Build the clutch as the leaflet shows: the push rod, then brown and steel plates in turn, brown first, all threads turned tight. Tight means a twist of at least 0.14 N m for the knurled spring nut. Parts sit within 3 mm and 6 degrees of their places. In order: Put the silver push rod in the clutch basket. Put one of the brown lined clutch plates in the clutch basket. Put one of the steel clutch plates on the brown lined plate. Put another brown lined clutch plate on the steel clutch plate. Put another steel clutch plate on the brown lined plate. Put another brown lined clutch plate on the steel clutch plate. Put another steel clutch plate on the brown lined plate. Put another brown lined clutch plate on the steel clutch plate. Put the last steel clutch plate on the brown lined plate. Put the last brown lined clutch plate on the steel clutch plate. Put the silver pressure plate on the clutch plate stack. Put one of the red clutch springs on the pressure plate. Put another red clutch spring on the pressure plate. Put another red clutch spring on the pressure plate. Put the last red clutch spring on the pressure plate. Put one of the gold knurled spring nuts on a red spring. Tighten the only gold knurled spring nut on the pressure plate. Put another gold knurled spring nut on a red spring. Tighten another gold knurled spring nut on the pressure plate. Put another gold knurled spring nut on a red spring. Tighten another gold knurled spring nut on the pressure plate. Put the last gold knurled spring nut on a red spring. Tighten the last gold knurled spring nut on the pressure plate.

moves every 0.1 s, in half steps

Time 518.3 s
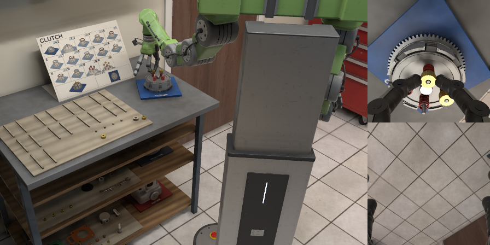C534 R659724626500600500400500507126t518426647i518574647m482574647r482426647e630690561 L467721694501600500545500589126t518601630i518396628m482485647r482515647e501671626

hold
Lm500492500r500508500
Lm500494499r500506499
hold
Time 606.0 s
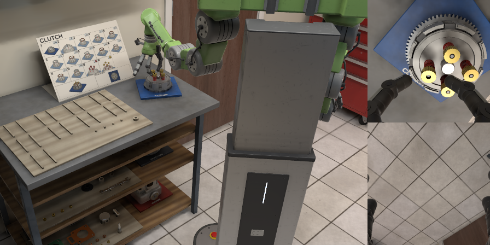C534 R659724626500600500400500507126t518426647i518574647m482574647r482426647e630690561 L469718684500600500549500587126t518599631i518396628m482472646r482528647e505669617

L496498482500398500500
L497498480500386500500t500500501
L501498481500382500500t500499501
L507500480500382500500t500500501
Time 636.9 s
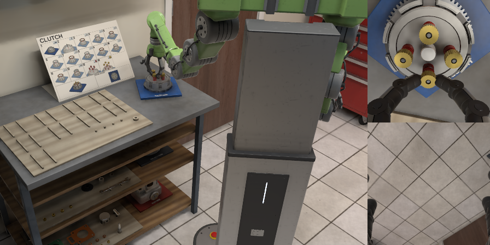C534 R659724626500600500400500507126t518426647i518574647m482574647r482426647e630690561 L475721686500600500584500446126t518601630i518396628m482484648r482515647e507680619

L513500485500608500500
L511498481500616500500
L507498480500618500500
L502500480500618500500
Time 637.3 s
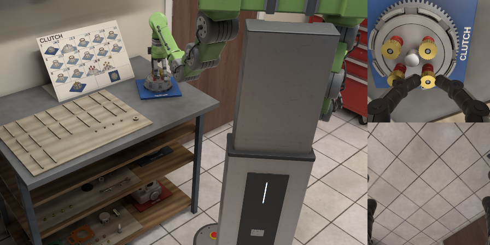C534 R659724626500600500400500507126t518426647i518574647m482574647r482426647e630690561 L477721682500600501509501400126t518601630i518396628m482484648r482515647e508682616

L500498480500618500500
L497498480500618500500
L493500483498618499500
L489500485497618500500
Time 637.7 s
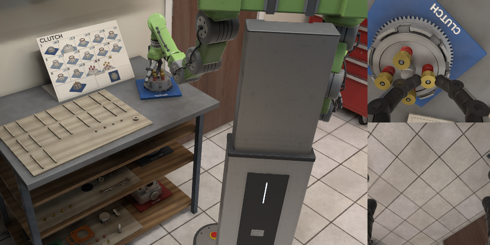C534 R659724626500600500400500507126t518426647i518574647m482574647r482426647e630690561 L476721679500600500440501420126t518601630i518396628m482484648r482515647e508683613

L488498486499618502500
L485498489500618500500
L485498494500616500500
L484498498500616500500
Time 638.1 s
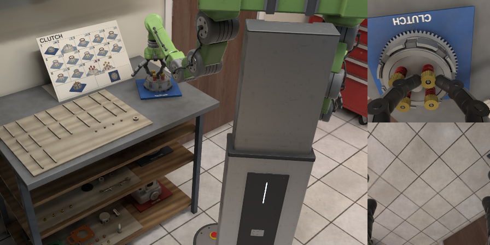C534 R659724626500600500400500507126t518426647i518574647m482574647r482426647e630690561 L473721678500600500400500501126t518601630i518396628m482484647r482515647e507681612

L484498501502618501500
L485498504502618501500
L487498508500618500500
L490498510500618500500
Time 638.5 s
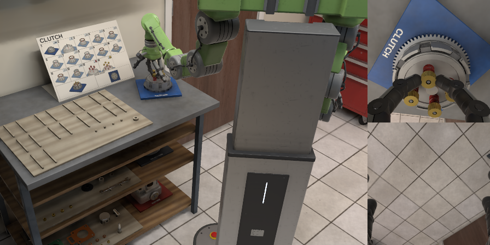C534 R659724626500600500400500507126t518426647i518574647m482574647r482426647e630690561 L470721679500600500426501568126t518601630i518396628m482485647r482515647e506678613

L492498511502618501500
L495498514502618501500
L499498514502618501500e498488513
L504498515502618501500e499488512
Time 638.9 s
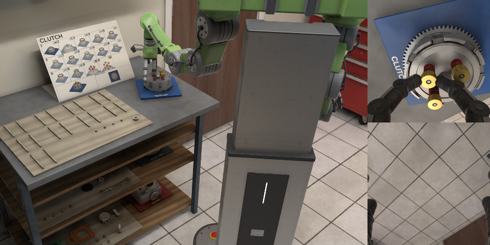C534 R659725626500600500400500507126t518426647i518574647m482574647r482426647e630690561 L469721682500600500512500599126t518601630i518396628m482485647r482516647e505674616

L507498515500616500500e501488513
L509498511500604500500
L509498509500586500500
L508498503502550501500
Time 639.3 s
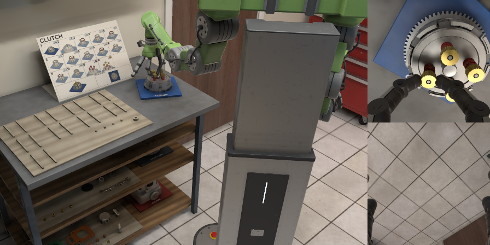C534 R659724626500600500400500507126t518426647i518574647m482574647r482426647e630690561 L470721685500600499568500573126t518601630i518396628m482485647r482516647e505671618

L504498501502520501500
hold
hold
Lm500492500r500508500
Lm500494499r500506499
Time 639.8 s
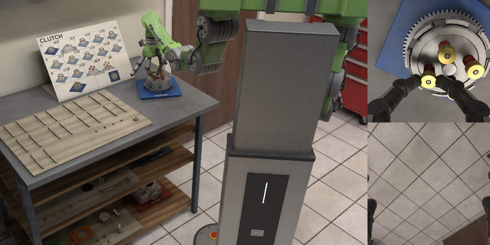C534 R659724626500600500400500507126t518426647i518574647m482574647r482426647e630690561 L470721685500600500574500567126t518601630i518396628m482485647r482515647e505671618

Lm500494499
Lm500492499r500508499
Lm500492500r500508500
hold
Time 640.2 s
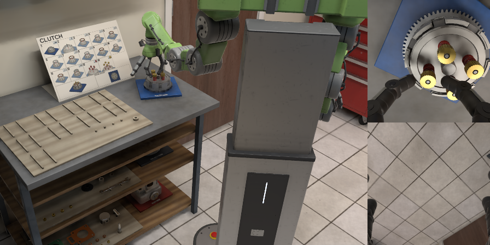C534 R659724626500600500400500507126t518426647i518574647m482574647r482426647e630690561 L470721685500600500574500567126t518601630i518396628m482475646r482525646e505671618

hold
Lm500499500r500501500
hold
hold
L501486496500492500500
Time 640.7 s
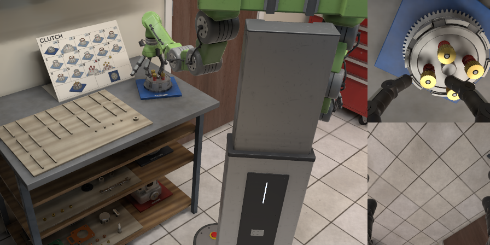C534 R659724626500600500400500507126t518426647i518574647m482574647r482426647e630690561 L470721685500600500574500567126t518601630i518396628m482472646r482528646e505671618

L499476494501480498500
L496480492501462498500
L495490489500442500500
L495496486500414500500
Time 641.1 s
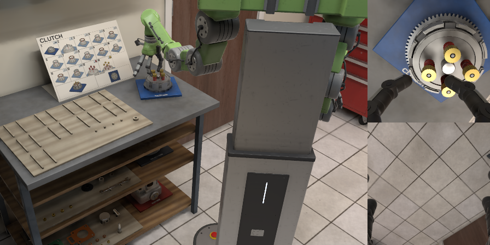C534 R659724626500600500400500507126t518426647i518574647m482574647r482426647e630690561 L469718684500600500548500587126t518601630i518396628m482472646r482528646e505671617

L495498484500390500500
L500500480498380499500
L502498480498378499500
L507498480500378500500
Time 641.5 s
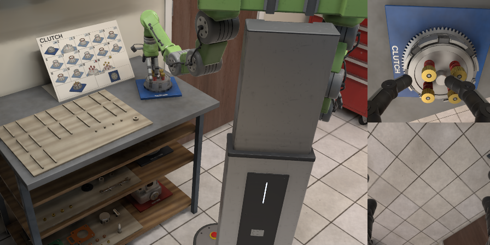C534 R659724626500600500400500507126t518426647i518574647m482574647r482426647e630690561 L469718680500600500466500594126t518601630i518396628m482472646r482528646e505675615

L510498483500376500500
L515498483498376499500
L517500487498378499500
L519500491497378500500
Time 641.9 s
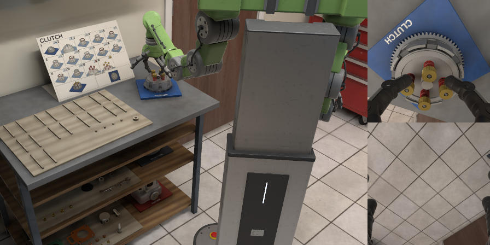C534 R659724626500600500400500507126t518426647i518574647m482574647r482426647e630690561 L472718678500600500406500534126t518601630i518396628m482472646r482528646e506679613

L518498496497378500500
L518498499500378500500
L519498501500378500500
L517498507500378500500
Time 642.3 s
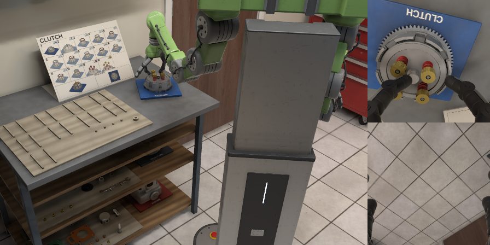C534 R659724626500600500400500507126t518426647i518574647m482574647r482426647e630690561 L475718678500600500414500450126t518601630i518396628m482472646r482528646e508682613

L515498511500380500500
L512500511500392500500
L509504509500410500500
L505510506501446498500
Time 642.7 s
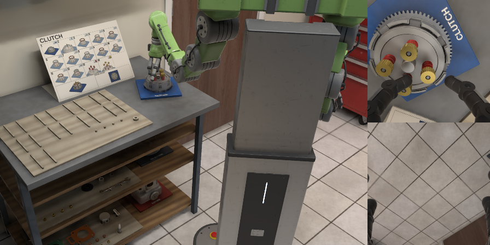C534 R659724626500600500400500507126t518426647i518574647m482574647r482426647e630690561 L477719680500600500467500405126t518601630i518396628m482472646r482528646e508682615

L503516502
L501510498
hold
L501498496502500501500
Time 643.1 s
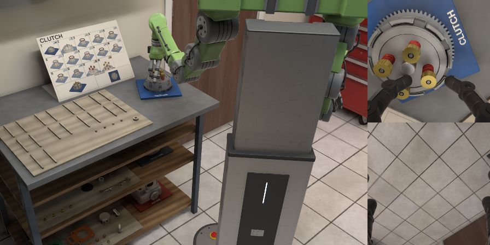C534 R659724626500600500400500507126t518426647i518574647m482574647r482426647e630690561 L477721681500600500471500404126t518601630i518396628m482472646r482528646e508683615

hold
L501498498
Lm500508500r500492500
Lm500507501r500493501
